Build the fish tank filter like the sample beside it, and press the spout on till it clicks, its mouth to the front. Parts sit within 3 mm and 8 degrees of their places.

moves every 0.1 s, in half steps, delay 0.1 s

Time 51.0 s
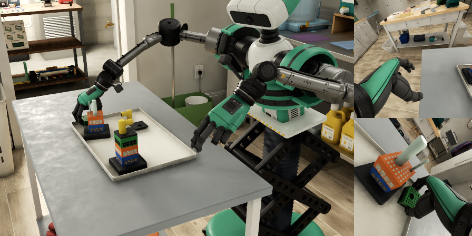C524 R412665617489598518414500449051t515514624i524580625m506580625r490541564l479539558e491594685 L519620484469592525562500578071t515497624i524410625m506410625r490459566l479461560e632598490

R501490502t502529494i499484498m500485497r500500497l501501498
R501474502r500500497l500500498
R502450499l500500498
R502430499r500500497l500500498
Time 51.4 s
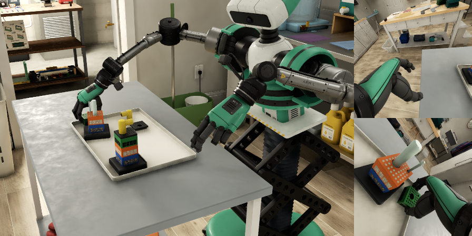C524 R412661617489598518414500449050t515514624i524579625m507579625r490540561l479540555e492593685 L518620484469592525562500578071t515497624i524410625m506410625r490459566l479461560e632598490

R502414496500502500500
R505406494500504500500t502530493r500501497l500501498e506464498
R508404487500510500500e505462486
R512406476500518500500e503458478
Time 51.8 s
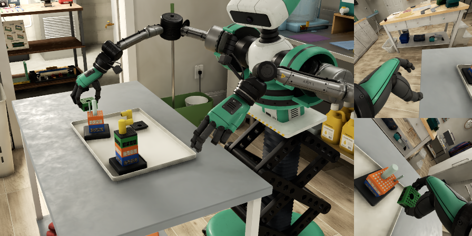C524 R413644616489598518413499451050t515514624i524579625m507579625r490541558l479541553e493588686 L518620484469592525562500578071t515497624i524410625m506410625r490459566l479461560e632598490

R518422470502522499500r499501499l500501498
R517432465500524500500
R517458473502522499500
R510470480500516500500r500501499
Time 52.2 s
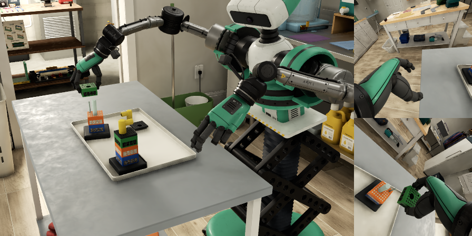C524 R416629610492598519406500465050t515514624i524579625m507579625r490542557l478542551e493581680 L519620484469592525562500578071t515497624i524410625m506410625r490459566l479461560e632598490

R505484489500508500500
R502494496
hold
hold
hold
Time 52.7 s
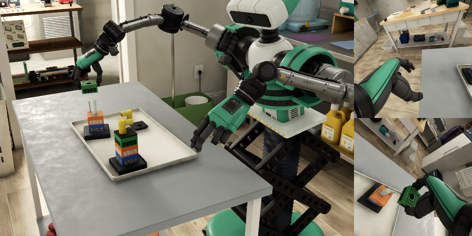C524 R417626608494598520405500470050t515514624i524579625m507579625r490543556l478542551e493579677 L518620484469592525562500578071t515497624i524410625m506410625r490459566l479461560e632598490

hold
R508500484
R518502467
R525504452e496490468
R527506448501502502500
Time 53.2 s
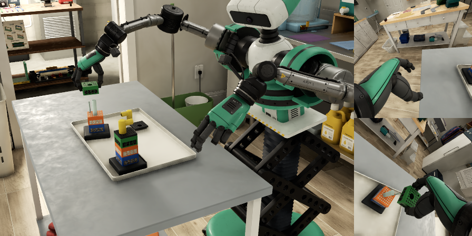C524 R420626604494598520405500470050t515514624i524579625m507579625r490543556l478542551e492578675 L518620484469592525562500578071t515497624i524410625m506410625r490459566l479461560e632598490

R521506457
R514506472
R507510490
R503516498
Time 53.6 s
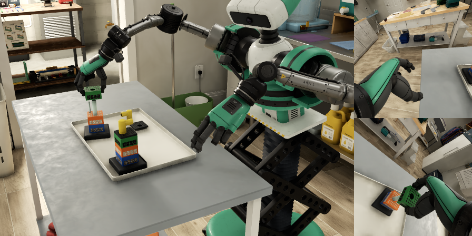C524 R423628596493598520404499471050t515514624i524579625m507579625r490543556l478542551e492577669 L519620484469592525562500578071t515497624i524410625m506410625r490459566l479461560e632599490

R500522500
R500524500
R500522500
R500518500
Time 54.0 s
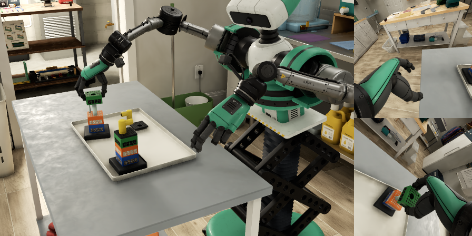C524 R424632596493598520404499471050t515514624i524579625m507579625r490543556l478542551e491579669 L518620484469592525562500578071t515497624i524410625m506410625r490459566l479461560e632599490

R500512500
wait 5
R501498502
hold
hold
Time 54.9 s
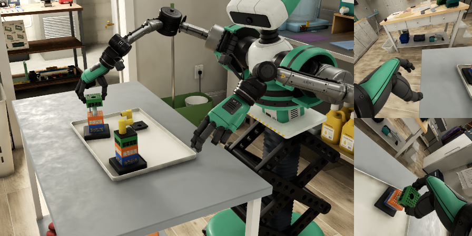C524 R423635596493598520404499471050t515514624i524579625m507579625r490543556l478542551e491580669 L518620484469592525562500578071t515497624i524410625m506410625r490459566l479461560e632599490

hold
R500512500
R500526500
R501536502e498504497
R500534500e496506495
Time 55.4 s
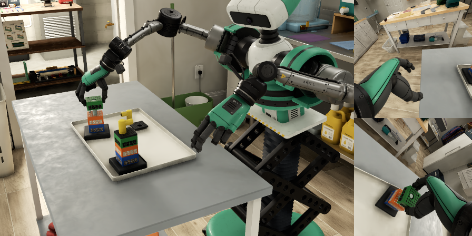C524 R424638596493598520404499471050t515514624i524579625m507579625r490543556l478542551e490581669 L519620484469592525562500578071t515497624i524410625m506410625r490459566l479461560e632599490

R500526500e498506497
R501520502
R500508500
hold
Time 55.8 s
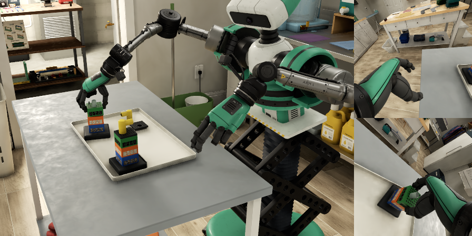C524 R424643596493598520404499471050t515514624i524579625m507579625r490543556l478542551e490582669 L518620484469592525562500578071t515497624i524410625m506410625r490459566l479461560e632599490

hold
hold
R500500500t501523496i499488498m500489497
R500502500t500508499i500496499m500496499
Rt500499500i500501500m500501500
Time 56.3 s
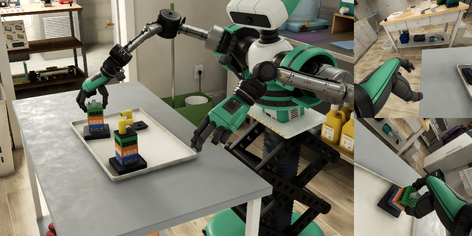C524 R423643596493598520404499471050t515514624i524579625m507580625r490543556l478542551e490582669 L519620484469592525562500578071t515497624i524410625m506410625r490459566l479461560e632599490

Rt500499500
Rt500499500i500502500m500502500
Rt500499500i500502500m500502500
Rt500494500i500506500m500506500r500499501l500499501
